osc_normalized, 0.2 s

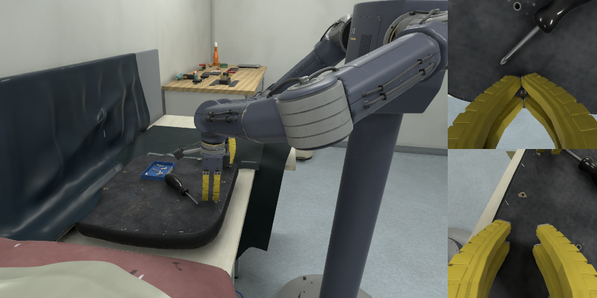R 521 3 95, 1 77 -64, 100 1 3, 31. L 559 206 90, 5 0 -100, 0 -100 0, 0. Camera 548 957 563, -3 -92 -39, -100 3 1

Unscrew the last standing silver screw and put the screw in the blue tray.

[0.000, 0.000, 0.000, 0.000, 0.000, 0.000, 0.46, -0.012, 0.035, 0.004, 0.007, 0.005, 0.706, 1.00]
